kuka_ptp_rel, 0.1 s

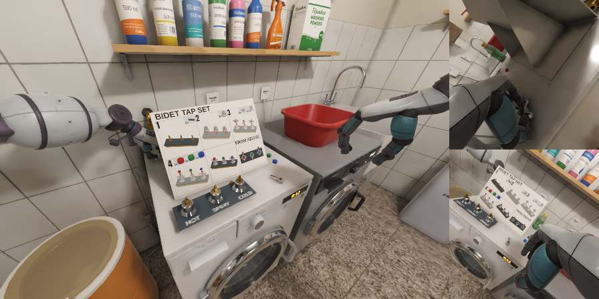R joints 153 94 -91 125 102 -75 4, 548 -418 201, 0 1 -100, 87 50 0, 47, tips 21 24 153, 30 91 155, 6 92 155. L joints 140 42 -118 76 135 -46 -73, 904 213 0, 24 4 -97, -13 99 1, 9, tips 24 -36 133, 27 -76 134, 9 -54 91. Torso joints 292. Base. Head -8 31. Camera 264 -12 414, 85 -11 -52, -13 -99 0

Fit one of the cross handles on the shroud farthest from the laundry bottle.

R: GRIP(46.3)
L: PTP_REL {A1 0.28, A2 0.02, A3 0.14, A4 0.03, A5 -0.09, A6 -0.31, A7 0.26}
L: GRIP(0.0)
L: SET_middle({middle_x 0.0, middle_y -0.5, middle_z -2.1})
